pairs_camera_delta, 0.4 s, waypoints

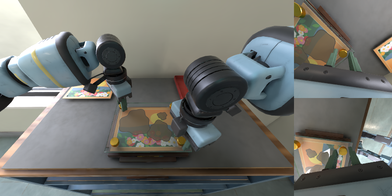R 106 126 318, 1 72 70, 36 65 -67, 34. L -100 26 423, -2 72 70, -56 -59 59, 34. Base. Head 0 44. Camera 395, 0 -72 -69

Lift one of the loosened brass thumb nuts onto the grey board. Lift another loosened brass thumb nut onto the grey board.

R: rotation rx=-0.6 ry=-31.0 rz=-30.2 grip=-19 | L: position x=+0 y=+0 z=+0 rotation rx=+0.6 ry=-31.2 rz=-30.2 grip=-19 | base forward=+0 left=+0 turn_left=+0.0 | head pan=-0.1 tilt=+0.0
